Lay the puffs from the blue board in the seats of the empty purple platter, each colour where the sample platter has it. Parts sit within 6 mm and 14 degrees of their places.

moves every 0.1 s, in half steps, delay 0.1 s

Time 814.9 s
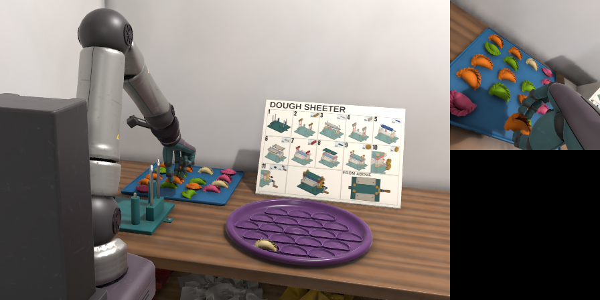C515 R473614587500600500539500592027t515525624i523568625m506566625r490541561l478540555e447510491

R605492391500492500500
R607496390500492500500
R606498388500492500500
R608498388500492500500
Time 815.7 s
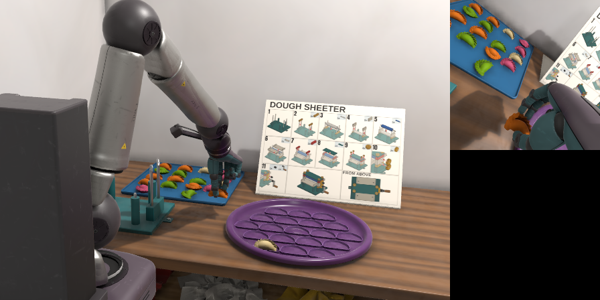C515 R505612554500600500531500595027t515525624i523567625m506566625r490541561l478540555e464506466

R608500388500492500500
R609500390502492499500
R606500388502492499500
R606502388500492500500
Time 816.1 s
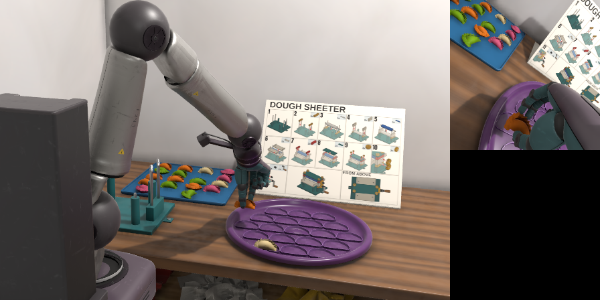C515 R521612536500600500527500596027t515525624i523567625m506566625r490541561l478540555e468507459

R604506389499492498500
R601516397499492498500
R589528407
R569540428500496500500
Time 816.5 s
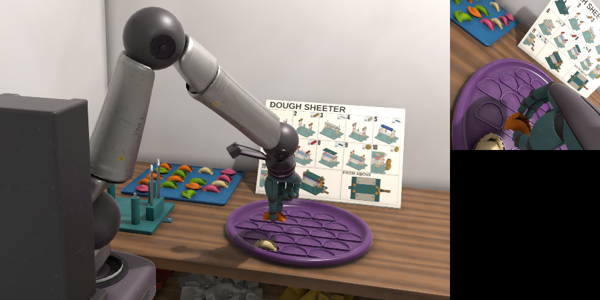C515 R538613520500600500523500597027t515525624i523567625m506566625r490541561l478540555e476509452

R544546452
R524540472
R510526488
R502512495
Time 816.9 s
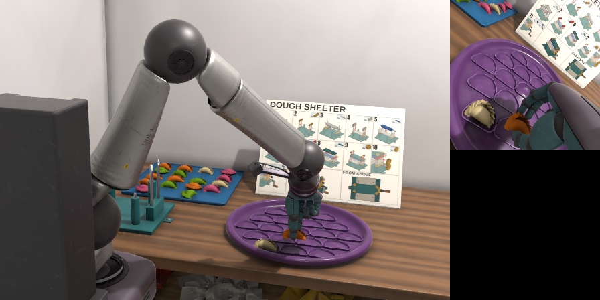C515 R547619510500600501521500598027t515525624i523567625m506566625r490541561l478540555e484514448

hold
hold
hold
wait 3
R496500501
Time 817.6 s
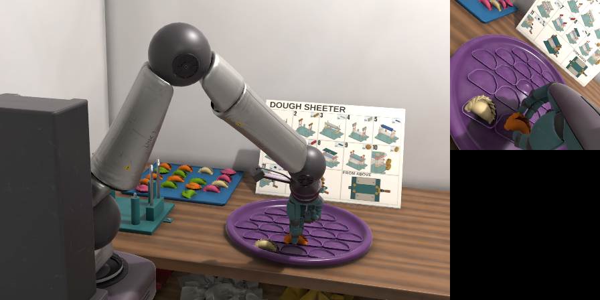C515 R547621510500600500521500598027t515525624i523567625m506566625r490541561l478540555e485514447

hold
hold
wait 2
R497512499500504500500
R496526500500508500500
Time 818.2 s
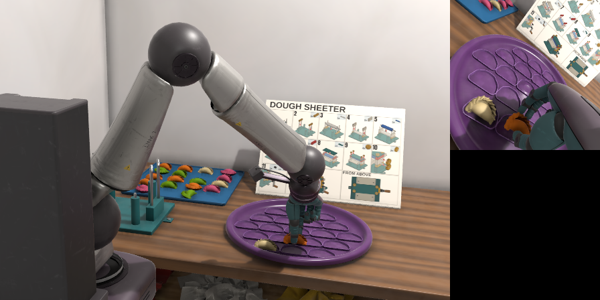C515 R547621510500600500521500598027t515525624i523567625m506566625r490541561l478540555e485514447

R496534500500508500500
R496530501
R498520501
hold
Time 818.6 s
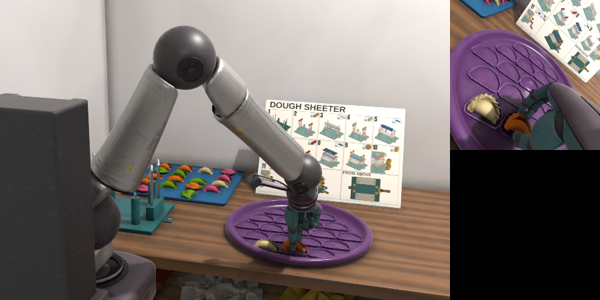C515 R547626510500600500525500597027t515525624i523567625m506566625r490541561l478540555e487516447

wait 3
Rt500502500i500499500m500499500
Rt500499500i500499500m500499500
Rt500498500i500502500m500502500
Rt500496500i500505500m500505500
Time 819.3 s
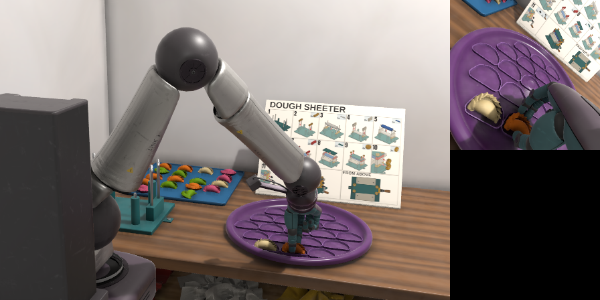C515 R547627510500600500525500597028t515525624i523567625m506566625r490541561l478540555e488516447

Rt500496500
Rt500497500i500504500m500506500r500500502l500500502
hold
hold
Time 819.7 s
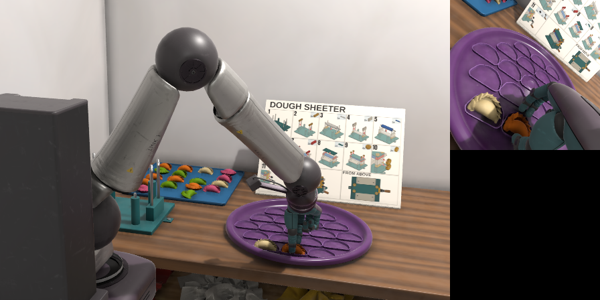C515 R547627510500600500525500597037t515520624i523572625m506572625r490541561l478540556e488516447

R498492501i500501500r500500502l500500502
R498478501t500499500
R493456505r500500502
R486436514500496500500l501499501
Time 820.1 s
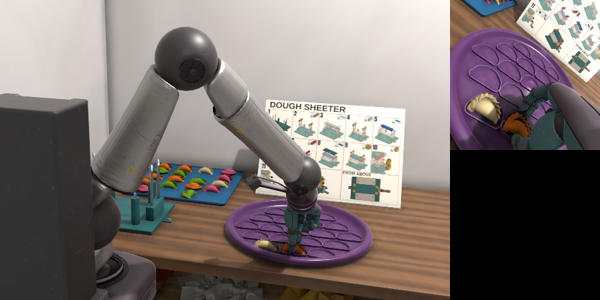C515 R547626510500600500525500597039t515520624i523574625m506574625r490541564l478540558e487516447

R468428535500490500500r500499501
R443434566500480500500
R421450591500472500500
R407468607500466500500
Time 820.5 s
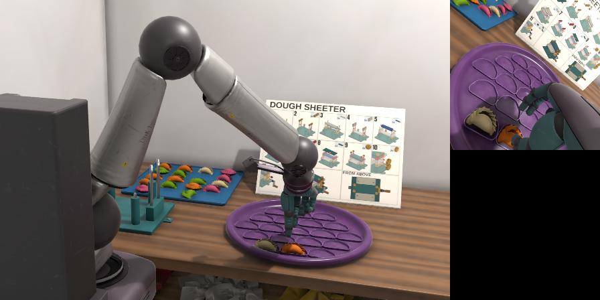C515 R543616514500600500521500598040t515519624i523574625m506574625r490540566l479539559e480512450

R402482615500460500500
R399492618500456500500
R401496618500452500500
R403498613500450500500
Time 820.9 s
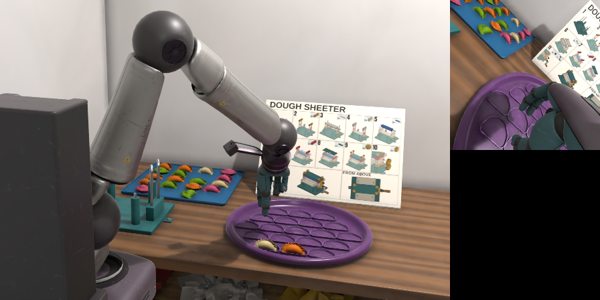C515 R529612532500600500501500600040t515519624i523574625m506574625r490540566l479539559e478510455

R407500607500448500500
R411500601500448500500
R416500597500448500500
R421498591500448500500
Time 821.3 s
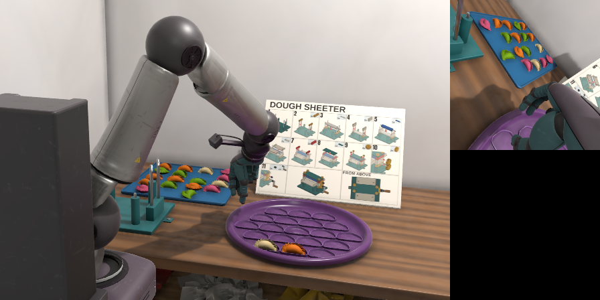C515 R514612549500600500474501597040t515519624i523574625m506574625r490540566l479539559e483513462

R426498587500448500500
R428498582501448502500
R429498579503448501500
R432498576503448501500
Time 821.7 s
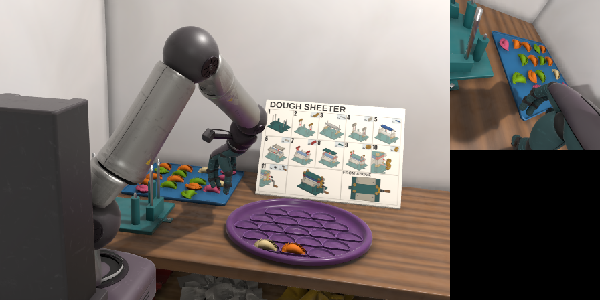C515 R503612563500600499448501585040t515519624i523574625m506574625r490540566l479539559e489517471

R435500573500448500500
R439502572500448500500
R440506569500448500500
R441508566500448500500
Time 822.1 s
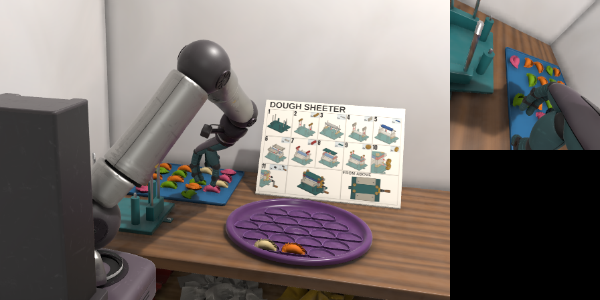C515 R492612575500600500426500568040t515519624i523574625m506574625r490540566l479539559e494524482

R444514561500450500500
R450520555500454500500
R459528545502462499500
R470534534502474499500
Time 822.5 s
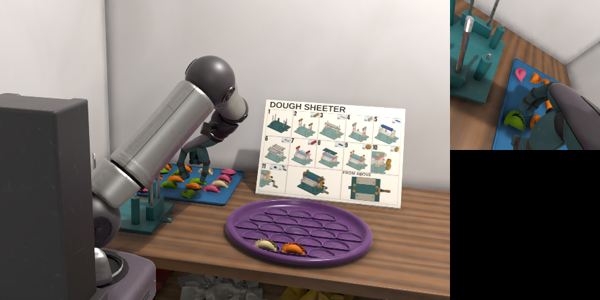C515 R484614586500600499411501545040t515519624i523574625m506574625r490540566l479539559e497532495

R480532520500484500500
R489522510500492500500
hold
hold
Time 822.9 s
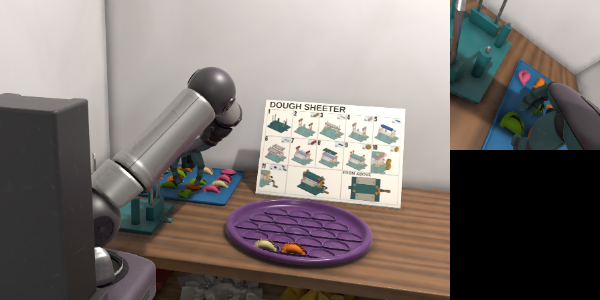C515 R480619590500600499406501534040t515519624i523574625m506574625r490540566l479539559e497538502

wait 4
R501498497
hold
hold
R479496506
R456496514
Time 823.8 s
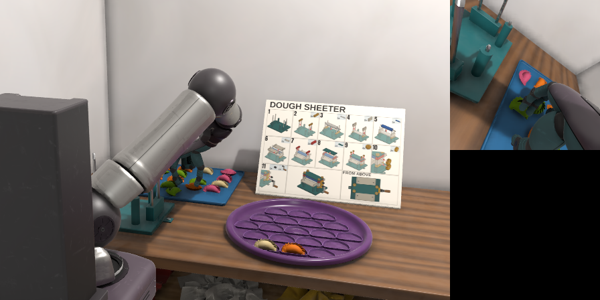C515 R480619590500600500406500533040t515519624i523574625m506574625r490540566l479539559e497538502

R434494522501498502500
R430498524
R447518518
R469542509
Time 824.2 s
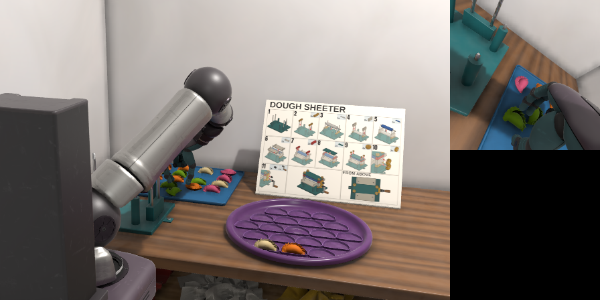C515 R472619593500600500406500533040t515519624i523574625m506574625r490540566l479539559e495538505

R488548502
R497540499
R499524498
hold
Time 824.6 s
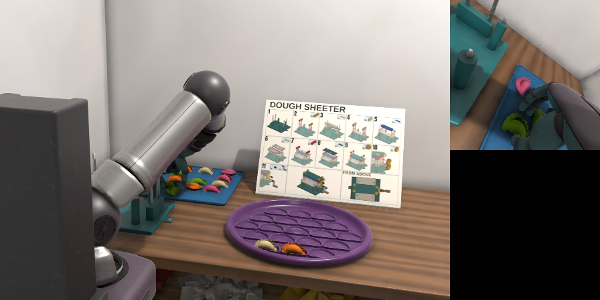C515 R468625595500600500406500533040t515519624i523574625m506574625r490540566l479539559e495540508

hold
hold
hold
Rt500504500i500496500m500495500
hold
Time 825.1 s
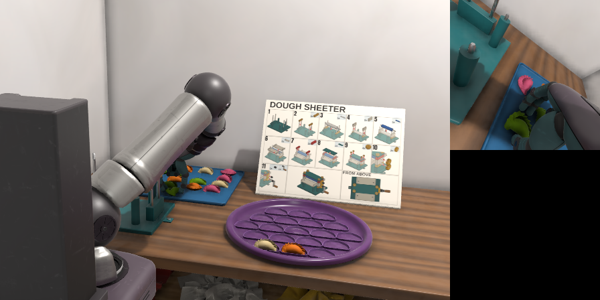C515 R468627595500600500405500533040t515519624i523574625m506574625r490540566l479539559e495541508

Rt500504500
Rt500503500i500496500m500495500
Rt500503500
Rt500498500i500499500m500498500
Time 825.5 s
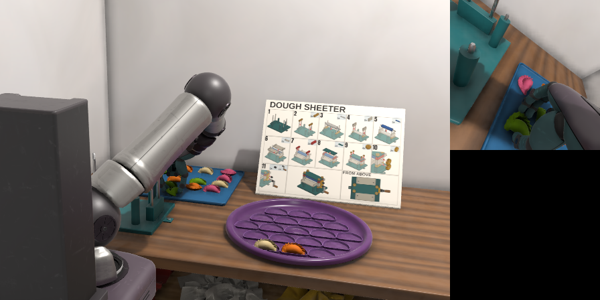C515 R468627595500600500405500533031t515523624i524569625m506568625r490540566l479539559e495541508

Rt501504499l500500499
Rr500501498l500500498
R499496498t501505500i500499500r500500497l500500497
R499484498t500504500
R501468497i500498500m500498499r499500497l500501498
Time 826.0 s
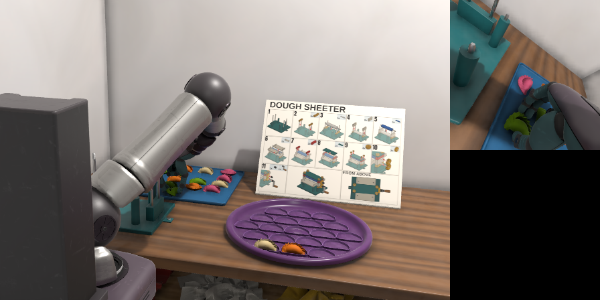C515 R468627595500600500405500533030t515524624i524569625m506568625r491540564l479539558e495541508

R507446491501504497500i500497499m500497499
R518430480499508498500r500501498l500501499
R544428456500520500500t500504499r500501499
R571434431500532500500
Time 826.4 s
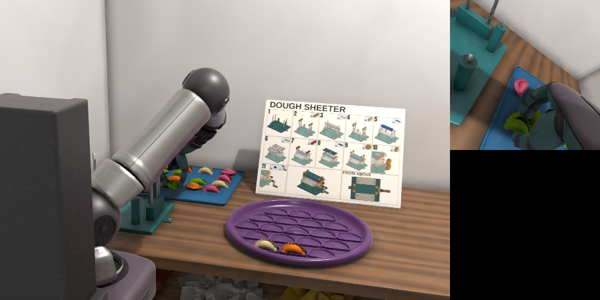C515 R469620594500600500406500534028t515524624i524568625m506567625r490540561l478540555e494538505

R593454412500542500500
R604472400500548500500
R609488396500550500500
R611496395500550500500
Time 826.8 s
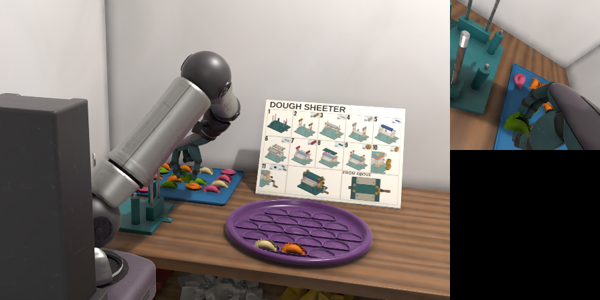C515 R482612583500600500414500551028t515525624i524568625m506567625r490541561l478540555e495528490

R612498395500548500500
R611498395500548500500
R610498393500548500500
R610500393498548501500
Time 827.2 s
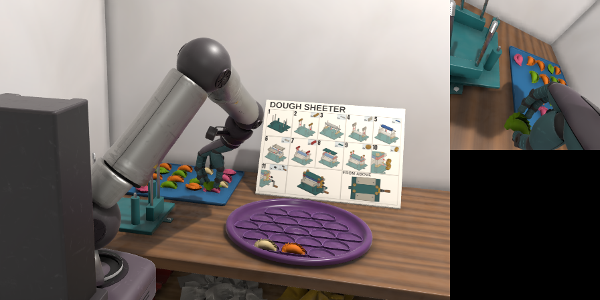C515 R499611567500600500431500572028t515525624i524568625m506567625r490541561l478540555e494521474

R610500393498548501500
R611500395500548500500
R611498395499550498500
R611498395499550498500
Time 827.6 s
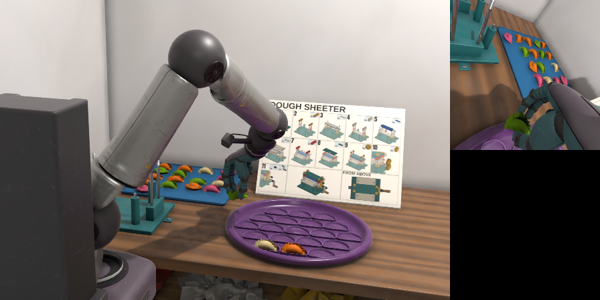C515 R516612550500600500452500588027t515525624i524568625m506567625r490541561l478540555e491517463

R610498393500548500500
R610498393500548500500
R610500393500548500500
R611500395499548498500
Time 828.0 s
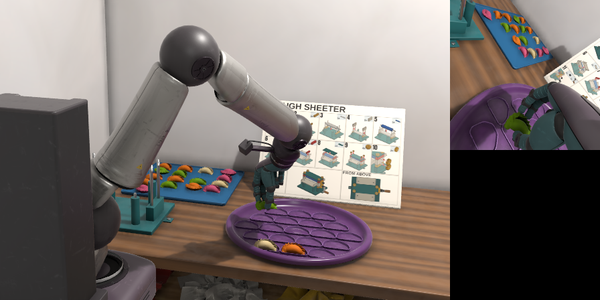C515 R533611534500600500477500597027t515525624i524568625m506567625r490541561l478540555e488516455

R611504395499550498500
R608510399500548500500
R598522406500544500500
R584534420500538500500
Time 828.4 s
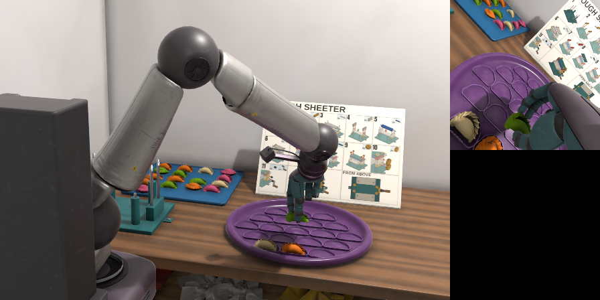C515 R551612518500600500503500600027t515525624i524568625m506567625r490541561l478540555e489516450

R558544442499526498500
R536544463499516498500
R516532481
R505518492
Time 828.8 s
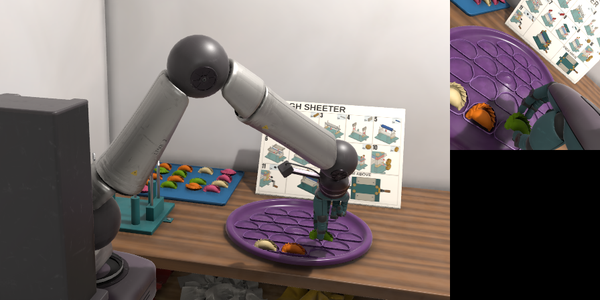C515 R562618507500600500520500598027t515525624i524568625m506567625r490541561l478540555e493519447

hold
hold
R498500501
hold
hold
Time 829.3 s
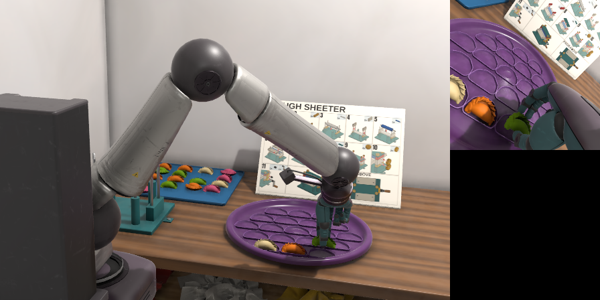C515 R563621506500600500521500598027t515525624i524568625m506567625r490541561l478540555e494520447

hold
hold
R496498501
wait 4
R497514499500502500500
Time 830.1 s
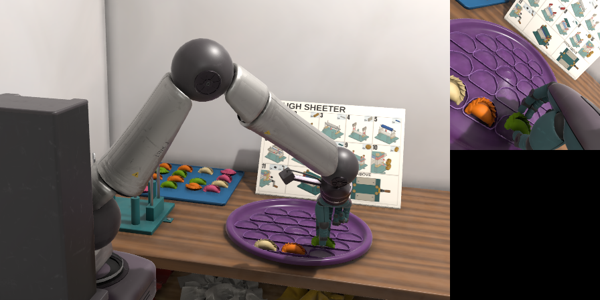C515 R563621507500600500521500598027t515525624i524568625m506567625r490541561l478540555e494520447

R497528499500506500500
R497536499
R498532501
R498522501
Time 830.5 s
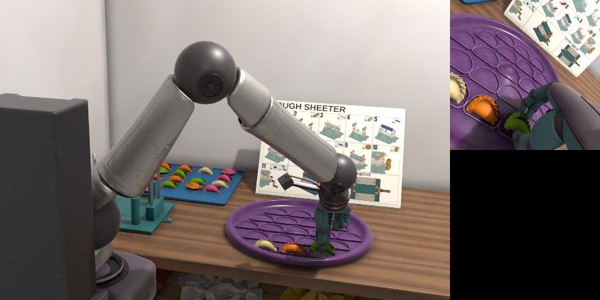C515 R563624507500600500523500597027t515525624i524568625m506567625r490541561l478540555e495521447

Rt499503500i500499501
hold
hold
Rt499505499i500498499m500497499
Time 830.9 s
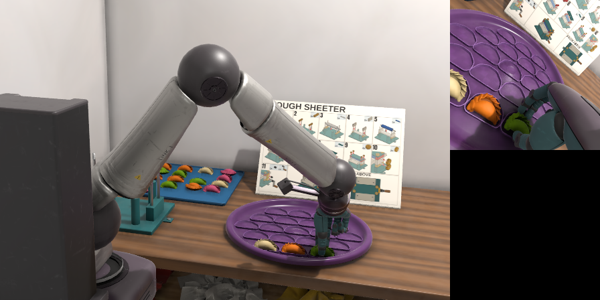C515 R563626507500600500523500597027t515525624i524568626m506567625r490541561l478540555e497522447

R497500499
Rt500504500i500498500m500498500
Rt500501500i500500501m500499500
Rt500498500i500501500m500501500
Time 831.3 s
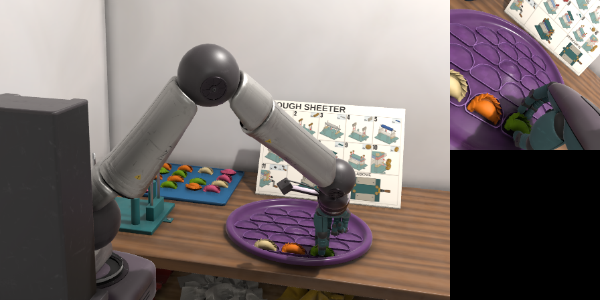C515 R562626507500600500523500597027t514526624i524568626m506567625r490541561l478540555e497522447

Rt500496500i500504500m500503500
Rt500495500i500506500m500506500
Rt501495500i500506500m500508500r500500502l500500502
Rt501497500m500507500l500499503
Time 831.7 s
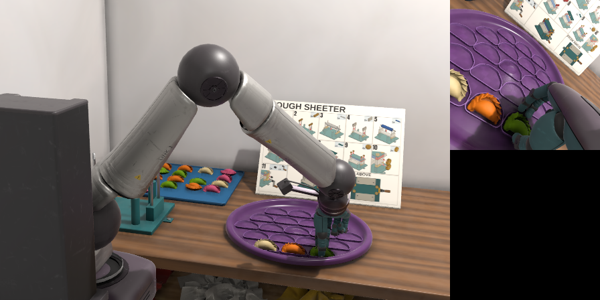C515 R562627507500600500523500597036t514521624i524573626m506571625r490541561l478540555e497522447

Rm500503500r500500502
R498496501r500500502l501499502
R498484501m500499500r500500502
R498468501r500500502l501500501
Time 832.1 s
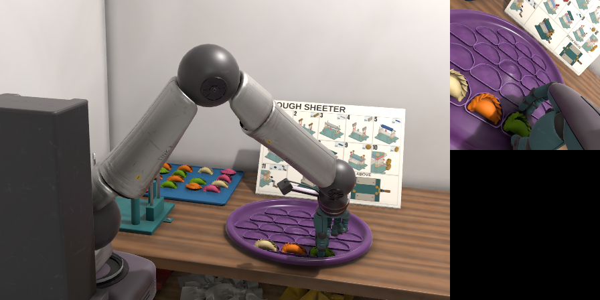C515 R562627507500600500523500597041t515519624i524574625m506575625r490541564l479539559e497522447

R490448508l500500501
R479432518500498500500r500499501
R453430545500494500500i500499500
R430438571500492500500
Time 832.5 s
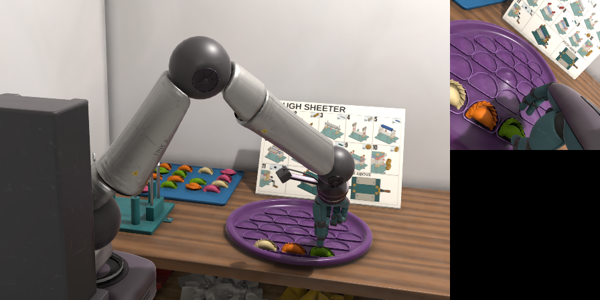C515 R561619508500600500523500597041t515519624i524575626m506575625r490540565l479539560e493519448

R411456593500490500500
R401474602500490500500
R396486606501490502500
R395494607501490502500
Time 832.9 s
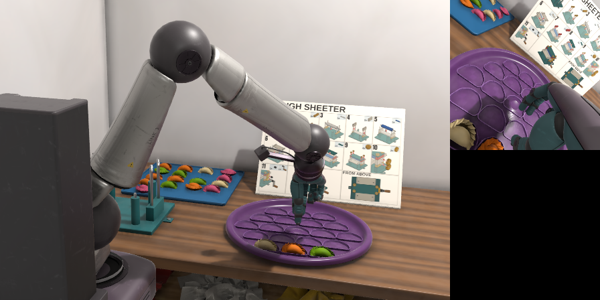C515 R548612522500600500518500598040t515519624i524574625m506575625r490540566l478539560e485514453

R395498607500490500500
R393498608500490500500
R395498607500490500500
R395498607500490500500
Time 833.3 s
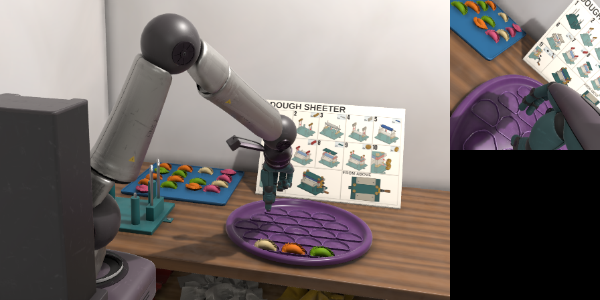C515 R532612539500600500513500599040t515519624i524574625m506575625r490540566l478539560e480511459

R396498606502490499500
R395500607502490499500
R395500607502490499500
R395498607500490500500
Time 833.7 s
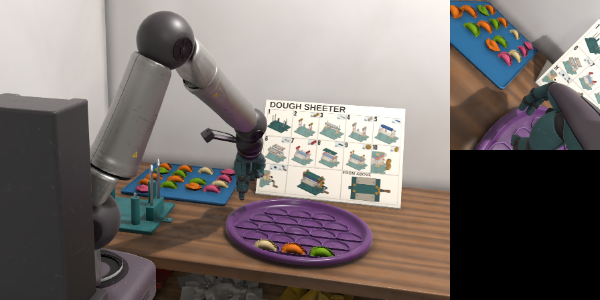C515 R516612556500600500507500600040t515519624i524574625m506575625r490540566l478539560e478510466

R395498607500490500500
R395498607501490502500
R395498607502490499500
R395498607502490499500
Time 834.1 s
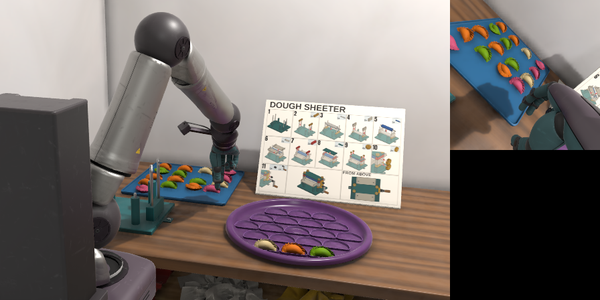C515 R500612573500600500502500600040t515519624i524574625m506575625r490540566l478539560e475511476

R395498607502490499500
R395498607500490500500
R396498606500490500500
R395498607500490500500
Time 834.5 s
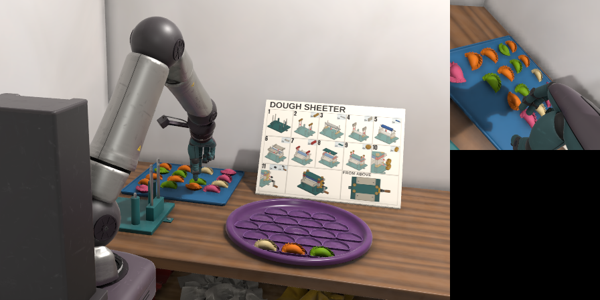C515 R484612590500600500496500600040t515519624i524574625m506575625r490540566l478539560e471513488

R395498607502490499500
R395498607502490499500
R396502606502490499500
R398506604500492500500
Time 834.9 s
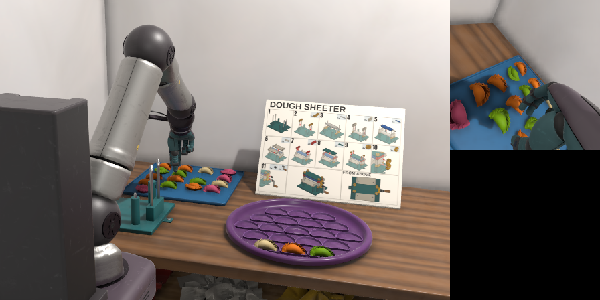C515 R468612607500600500491500600040t515519624i524574625m506575625r490540566l478539560e466518501

R407516594501492502500
R419526581
R443536559502496499500
R463538537
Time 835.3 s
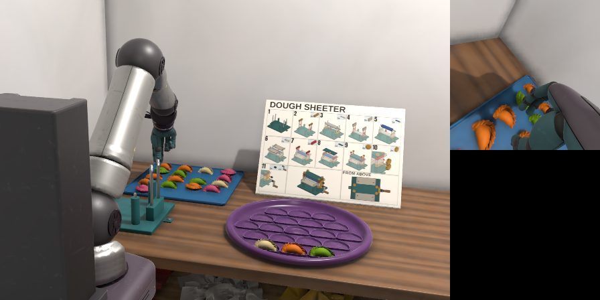C515 R453615622500600499487501599040t515519624i524574625m506575625r490540566l478539560e459525513

R481528518502498499500
hold
R498504501
hold
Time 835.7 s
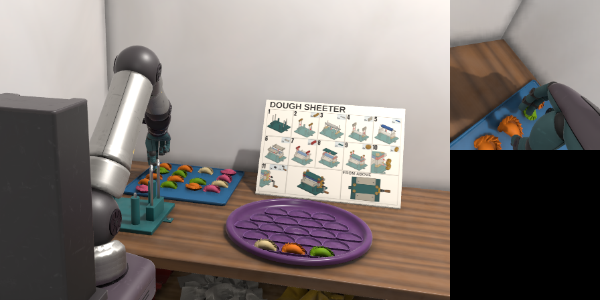C515 R450619626500600500486500599040t515519624i524574625m506575625r490540566l478539560e457529519

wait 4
R503498497
R502498495
hold
hold
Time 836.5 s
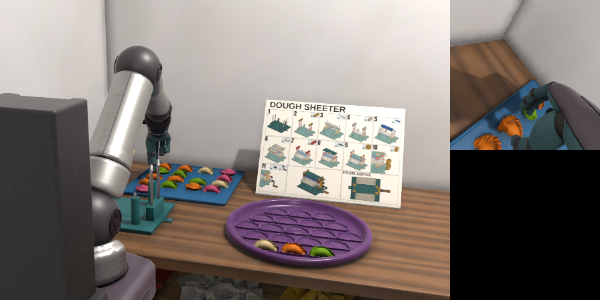C515 R450619626500600500486500599040t515519624i524574625m506575625r490540566l478539560e457530519

hold
hold
R504520499
R504538500
R502548499
